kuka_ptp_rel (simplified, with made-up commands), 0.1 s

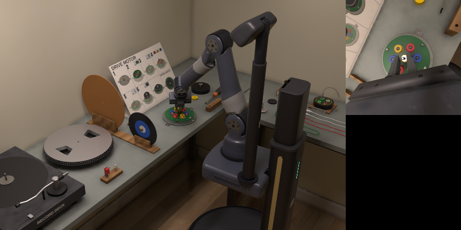R joints 7 26 111 -51 30 -91, 465 -136 65, 30 -43 -85, -81 -59 1, 20. Torso joints 428. Base. Camera -624 1637 1261, 46 -72 -51, -84 -54 0

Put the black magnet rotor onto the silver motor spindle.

PTP_REL {A1 -0.12, A2 -0.65, A3 -0.03, A4 0.88, A5 0.50, A6 -0.92}
